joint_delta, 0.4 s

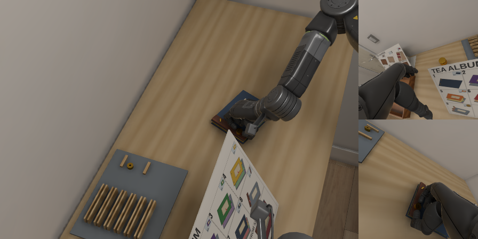R joints 108 79 -125 128 -139 81 -70, 393 -407 24, 0 0 -100, 64 -77 1, 11, tips 18 29 106, 17 65 108, 6 43 73, -10 40 66, -21 39 60. L joints 91 26 -45 86 51 -107 38, 588 171 318, 0 0 -100, -100 0 0, 96, tips 15 12 123, 21 -106 124, 4 -106 125, -13 -107 122, -28 -104 102. Torso joints 240. Base. Camera 649 405 1116, -6 -63 -78, -99 13 -2

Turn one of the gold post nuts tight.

R499497501500501501502500t500500500i501500500m500500500r500500500l500501499 B500500500
